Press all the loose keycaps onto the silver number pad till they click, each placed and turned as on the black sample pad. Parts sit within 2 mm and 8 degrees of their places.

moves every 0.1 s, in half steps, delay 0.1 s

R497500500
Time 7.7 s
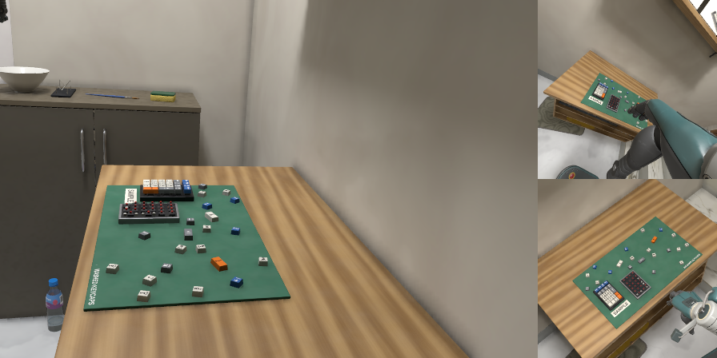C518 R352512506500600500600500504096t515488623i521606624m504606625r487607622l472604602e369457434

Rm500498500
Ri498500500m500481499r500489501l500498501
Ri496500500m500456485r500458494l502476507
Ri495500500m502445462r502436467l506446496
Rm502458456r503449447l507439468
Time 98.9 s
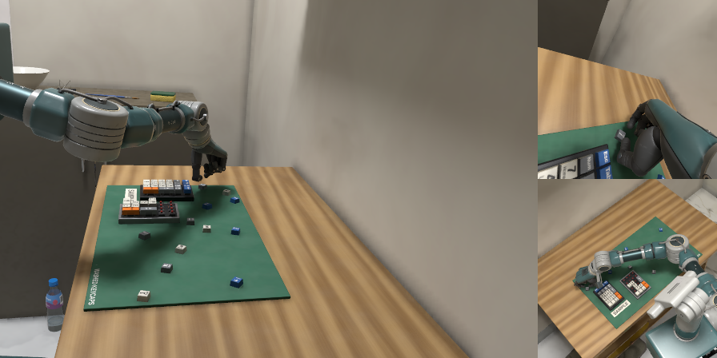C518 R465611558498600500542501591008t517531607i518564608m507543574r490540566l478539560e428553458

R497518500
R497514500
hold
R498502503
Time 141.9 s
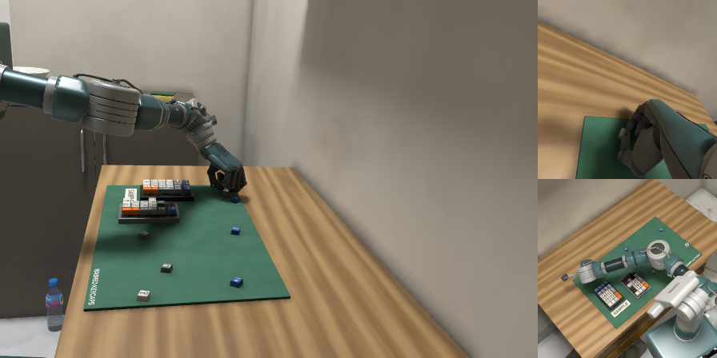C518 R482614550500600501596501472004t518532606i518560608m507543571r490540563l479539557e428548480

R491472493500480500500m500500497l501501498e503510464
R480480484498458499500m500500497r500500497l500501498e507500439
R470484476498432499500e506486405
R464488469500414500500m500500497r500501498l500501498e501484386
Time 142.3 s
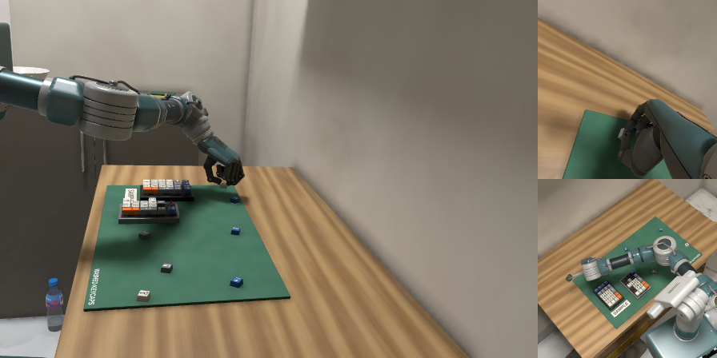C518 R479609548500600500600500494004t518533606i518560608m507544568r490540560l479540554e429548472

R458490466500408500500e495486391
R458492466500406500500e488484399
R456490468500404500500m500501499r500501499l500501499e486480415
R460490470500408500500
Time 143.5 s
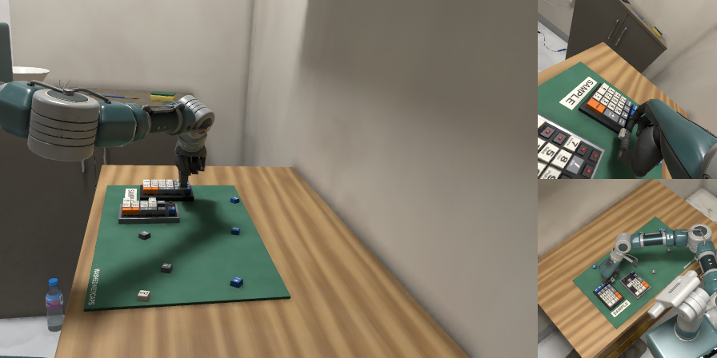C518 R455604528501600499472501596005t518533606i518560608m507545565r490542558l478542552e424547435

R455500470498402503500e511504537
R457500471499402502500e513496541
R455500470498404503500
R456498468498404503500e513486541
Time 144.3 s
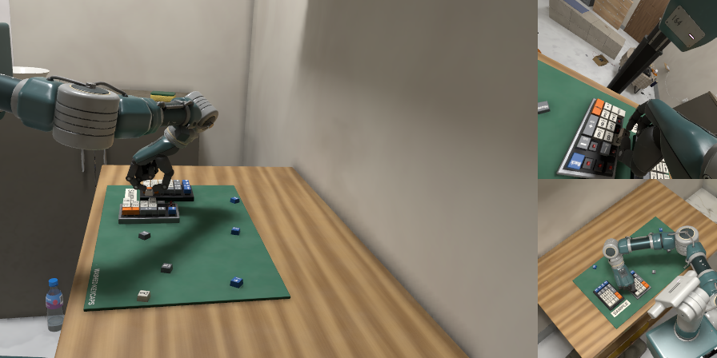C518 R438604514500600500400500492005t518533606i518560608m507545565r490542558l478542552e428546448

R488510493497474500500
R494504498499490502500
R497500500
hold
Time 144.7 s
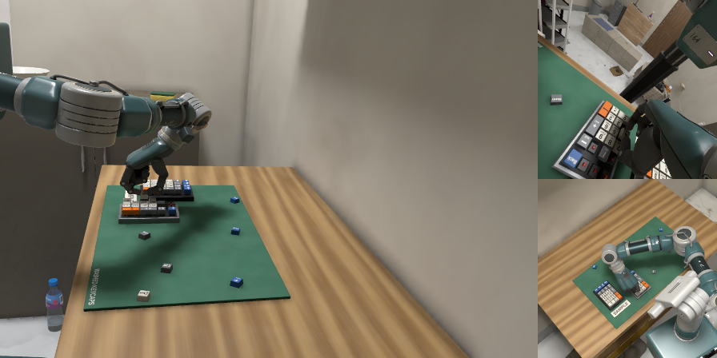C518 R436606512499600499403499475005t518533606i518560608m507545565r490542558l478542552e428545450

hold
hold
R499506502498502499500
R498512503498504499500
R498514503500504500500
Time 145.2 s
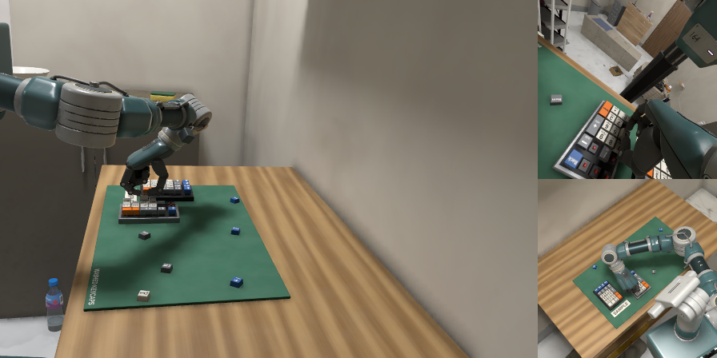C518 R436607512499600498403499476005t518533606i518560608m507545565r490542558l478542552e428546450

R499512502
hold
hold
hold
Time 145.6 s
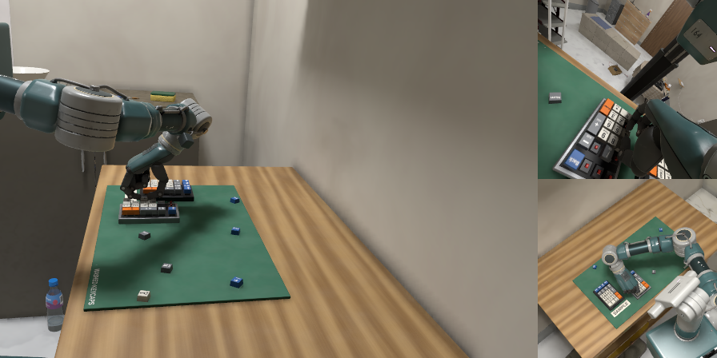C518 R436609512499600499403499477005t518533606i518560608m507545565r490542558l478542552e428547450

R499500502t500502499i500497498
Rt500500499i500499500
Rt500499500i500501500
R499494502t500498500i500502500
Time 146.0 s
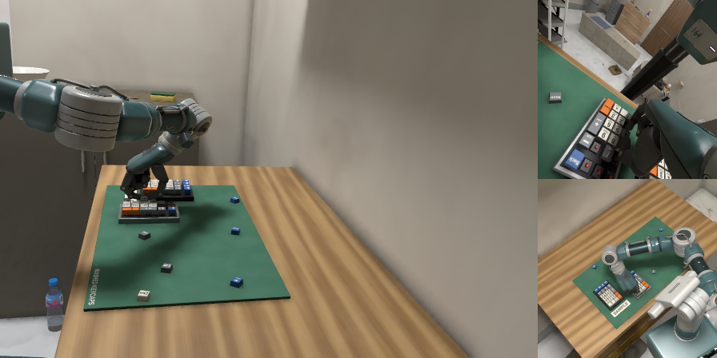C518 R436609512499600499403499477005t518532606i518560608m507545565r490542558l478542552e428547450

R499490502t500497501i500503500
R502486504500500497500t500499500i500503500m500499504r500499502l500498502
R514490508502500491500m500500506r500499504l500498504
R526496513504500485500m500499507l500500504
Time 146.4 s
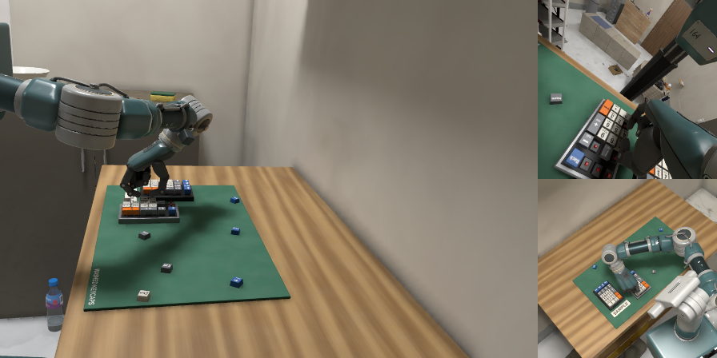C518 R437607513501600499403500477008t518530607i518563608m507544567r490541559l478540553e428546450

R520500511503500487500m500500505l500500503
R506498505m499500504r500500502l500500503
Rr500500502l500500502
Rr500500502
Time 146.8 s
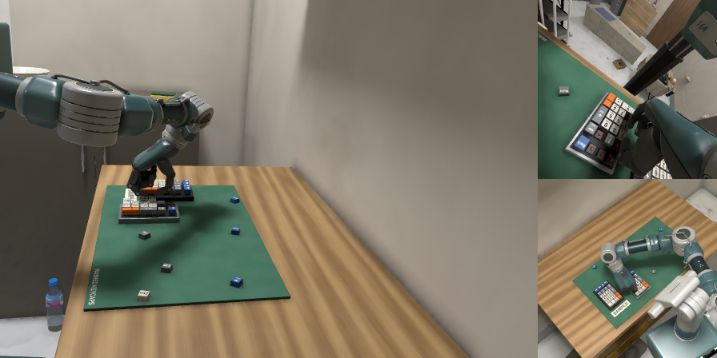C518 R441607514507600501403507478008t518531606i518563608m506544573r490540563l478540558e429545451

R497502500r500500502l501500501
R497514500r500500502
R499526502r500500502
R498520503l500499501
R499514502500500500500
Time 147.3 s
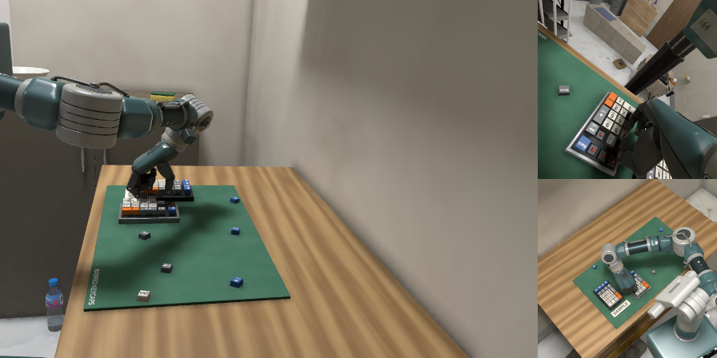C518 R441609514507600501403507477008t518531606i518563607m506544574r490540565l479540559e428546451

Ri499501502
hold
R500510503i499502503
R500498503i499502504
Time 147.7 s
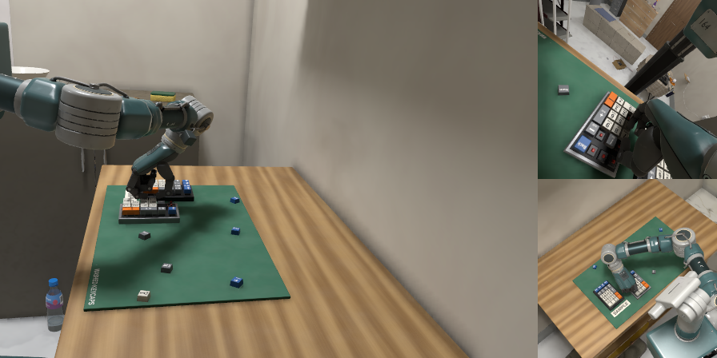C518 R441609514507600500403507477008t518531606i518562606m506544574r490540566l479539560e428547451

R500484500
R504476485500502500500i499502503e500482484
R509472466500504500500i499500500e496478469
R521482432500510500500i500499498e489486446
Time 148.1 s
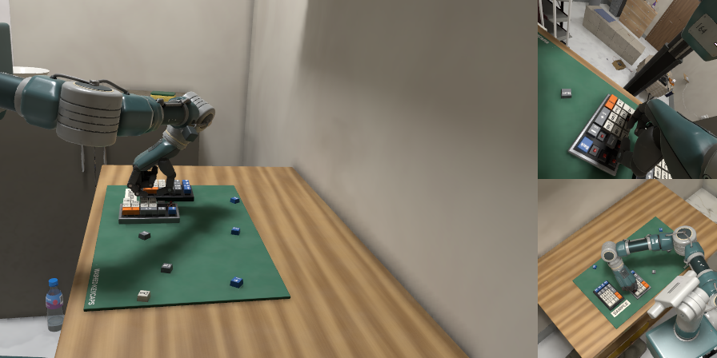C518 R441606513506600500403506478009t518531606i517565610m506544574r490540566l479539560e428545450

R529494406500514503500e482494429
R534500389501514506500e476496425
R536500388499514504500e474496430
R536498388498516503500e474496439
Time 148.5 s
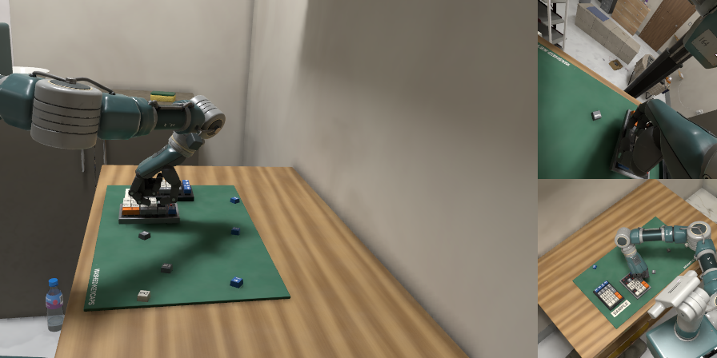C518 R448604491504600501401504488008t518531606i518564608m506544574r490540566l479539560e425543436

R537498389498516503500e474496446
R537500386499514504500e480482458
R536500388499514504500e482478465
R535504392499514502500e484490472
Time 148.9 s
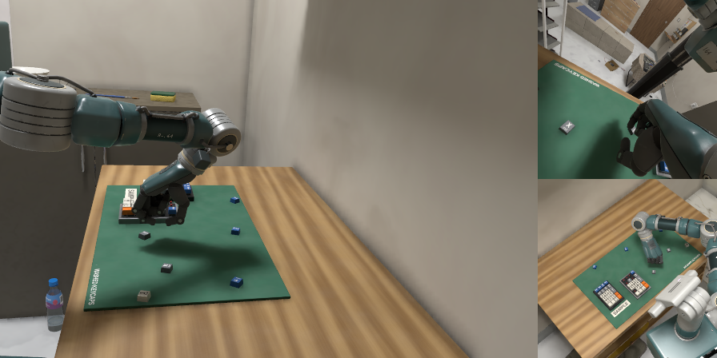C518 R456604466501600500400501499008t518531606i518564608m506544574r490540566l479539560e419541424

R531512402499514502500e492504484
R523526429499510502500
R514540457497506500500
R504536482497502500500
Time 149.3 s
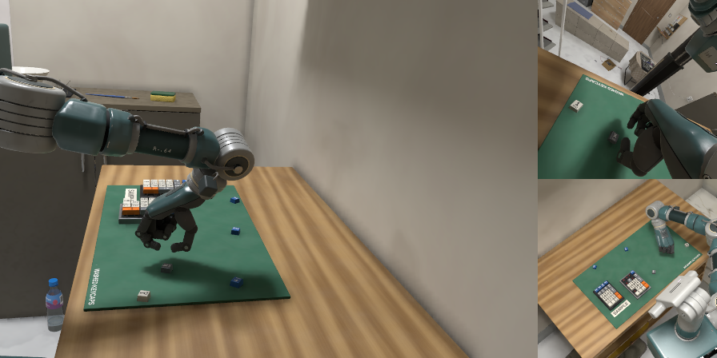C518 R463609448499600500400499508008t518531606i518564608m506544574r490540566l479539560e417540420

R500524497
R499516502
R499512502
R498508503
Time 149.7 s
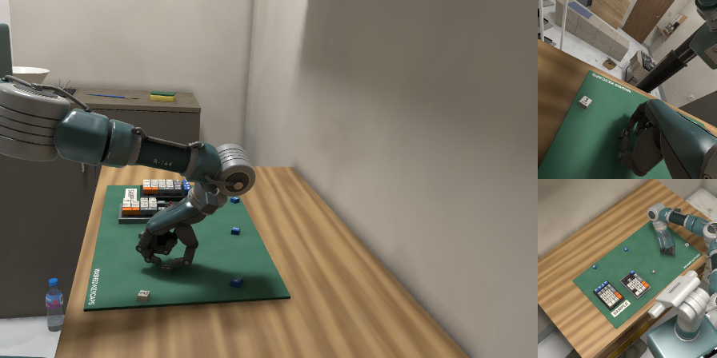C518 R463614446499600499400499508008t518531606i518564608m506544574r490540566l479539560e417543421

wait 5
R498498503
hold
hold
hold
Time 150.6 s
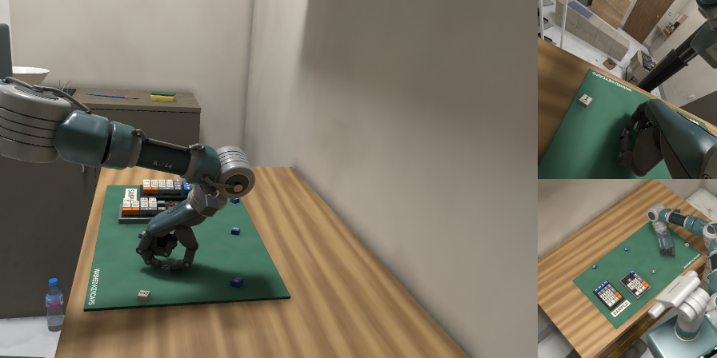C518 R463615447499600499400499508008t518531606i518564608m506544574r490540566l479539560e417544421

R496496502498498499500
hold
hold
R499500502
hold
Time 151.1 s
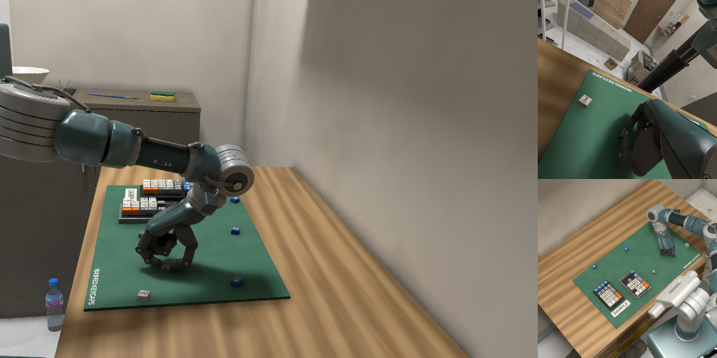C518 R463614447500600498400500507008t518531606i518564608m506544574r490540566l479539560e417544421

hold
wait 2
R499500502500500503500
hold
R498498503500500500500
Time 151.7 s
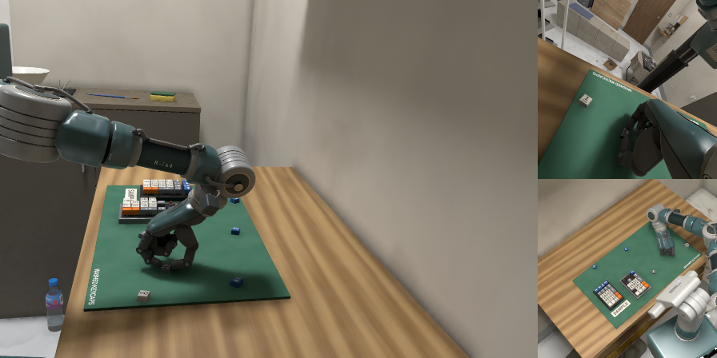C518 R463615447498600498400498507008t518531606i518564608m506544574r490540566l479539560e418544421

R496498502
hold
Rt500502500i501497500
Rt500504500i501495500
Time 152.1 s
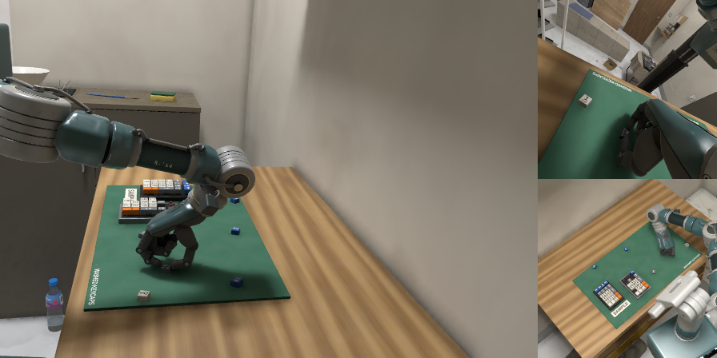C518 R463615447499600499400499507008t518531606i518564608m506544574r490540566l479539560e417544421

Rt500504500
Rt500503500i500495500
Rt500499499i500498499
Rt500502498i500496497m500500498r500500498l500500498
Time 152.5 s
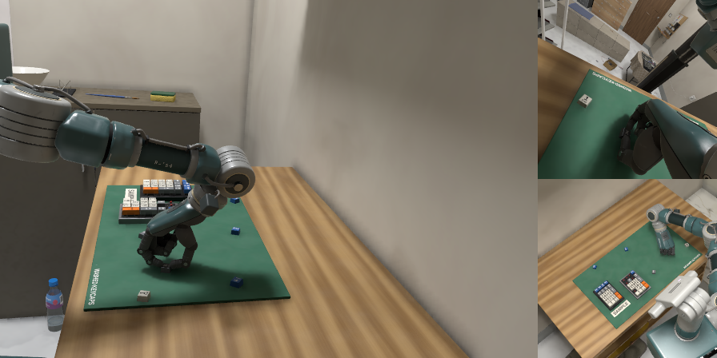C518 R463615447499600498400499507004t518533607i518560609m506544574r490540566l479539560e417544421

R499498502m501500497r500500497l501500497
R499486502t500504498
R498476503500502500500m500500497r500500497l501501497
R494472511500514500500m500500497r500500497
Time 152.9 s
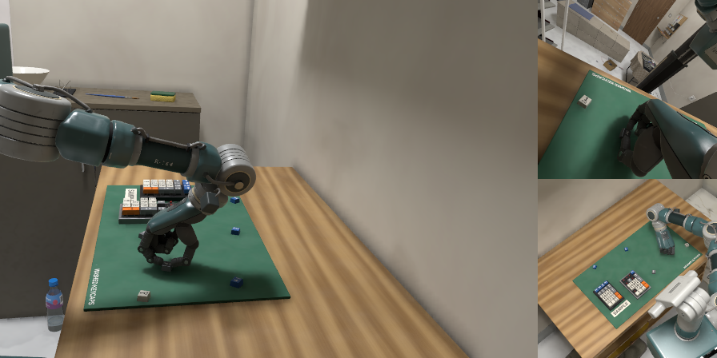C518 R463613447499600498400499507005t518533606i518560608m507544571r490540563l479539557e417544421

R491476521500528500500i501496498m500500497l500500498
R489482537501552498500m500500497r500500497l500500498e491494483
R485488554501574498500
R483490560500586500500m500500497l500501498
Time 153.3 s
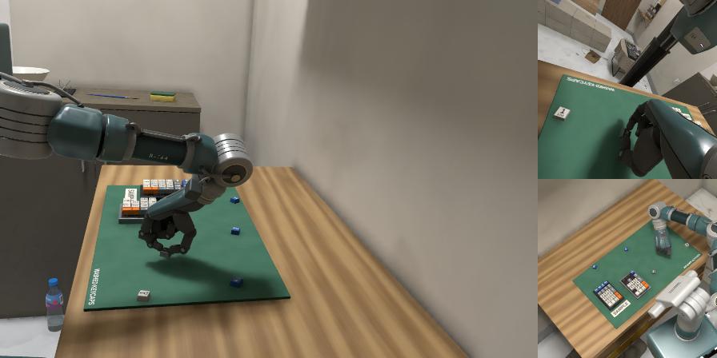C518 R462609453499600499406499535005t518533606i518560608m507544567r491540560l479540554e416542418

R480492563500588500500r499501499
R482492565501590498500e460496450
R482492565501590498500
R482490565501592498500m500501499r500501499l500501499
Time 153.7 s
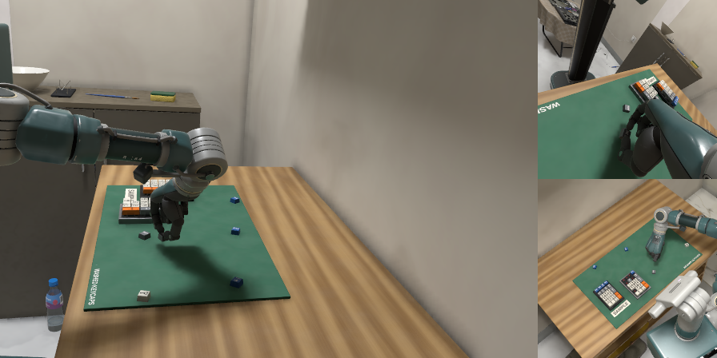C518 R458607466498600499447500585005t518533606i518560608m507544565r490541558l479541553e409542409

R482492565501590498500
R483492560501584498500e463482466
R485494557501578498500e479472481
R486494553502572497500e487464487
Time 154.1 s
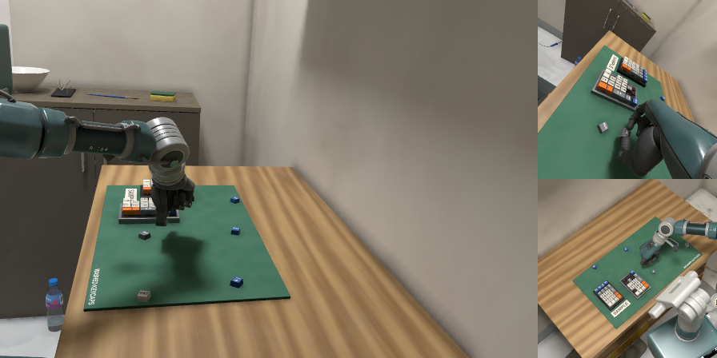C518 R455606479498600499507501600005t518533606i518560608m507545564r490542558l478542552e400540401

R485494547502564497500e497468495
R486494543501558498500e503484500
R486494543500556500500
R485498544500558500500
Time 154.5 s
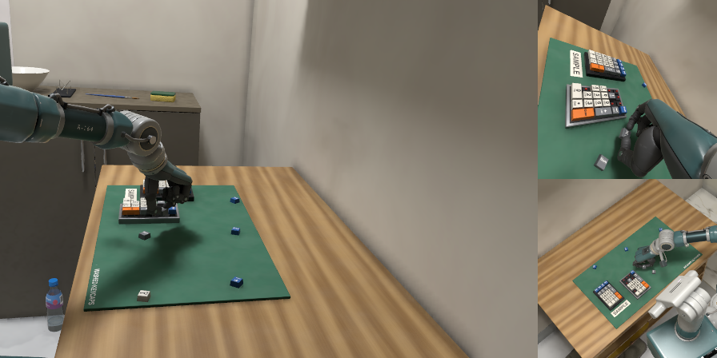C518 R453605488499600500551501586005t518533606i518560608m507545564r490542558l478542552e399533400

R487496546500560500500
R487496548500564500500
R487498551501572498500e530600542
R489502550501570498500e534600547
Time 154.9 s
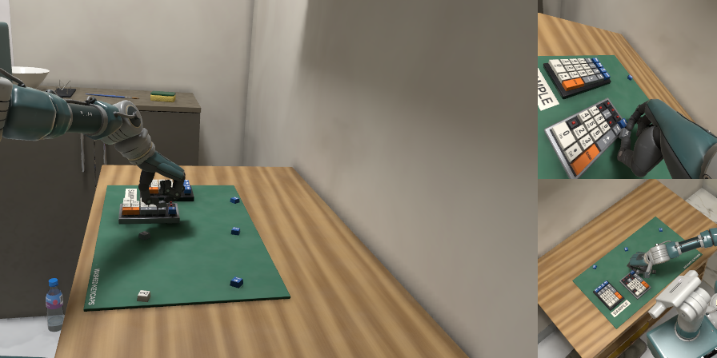C518 R450604498498600500583501556005t518533606i518560608m507545564r490542558l478542552e405535405

R491510534503554500500
R494508523501530498500
hold
R496502502
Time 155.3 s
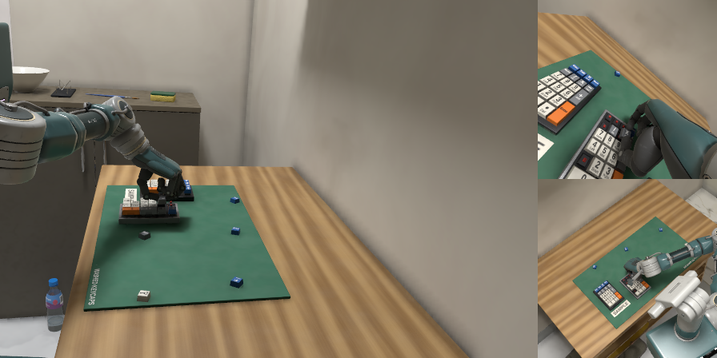C518 R448606504499600502596500526005t518533606i518560608m507545564r490542558l478542552e411550414

hold
hold
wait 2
R499502502
hold
